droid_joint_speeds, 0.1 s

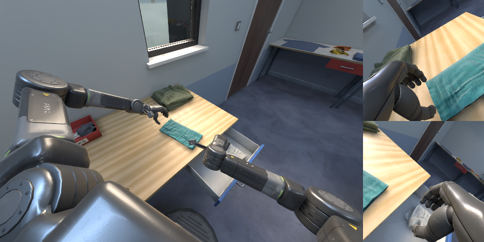R joints 56 11 -89 100 3 -90 94, 464 49 876, 28 3 -96, 96 -8 28, 45, tips 15 17 124, 21 77 125, 4 76 125, -13 77 122, -28 79 109. L joints 109 68 -147 92 125 -3 -20, 496 407 888, 14 -16 -98, -96 20 -17, 52, tips 15 -13 124, 21 -80 125, 4 -80 125, -13 -80 121, -27 -83 109. Torso joints 348. Base. Head 28 45. Camera 68 41 1441, 61 33 -72, 47 -88 0

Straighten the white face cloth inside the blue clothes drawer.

[-0.09, 0.18, -0.03, 0.06, -0.16, 0.02, 0.07, 0.65, 0.000, 0.000, 0.000, 0.000, 0.000, 0.000, 0.000, 0.000, 0.000, 0.000, 0.000, 0.000, 0.000, 0.000, 0.000, 0.00, 0.00, 0.00, 0.00, 0.00, 0.00, 0.00, 0.45, 0.000, 0.000, 0.000, 0.000, 0.000, 0.000, 0.000, 0.000, 0.000, 0.000, 0.000, 0.000, 0.000, 0.000, 0.000, 0.000, 0.000, 0.000, 0.00, 0.00, 0.00]
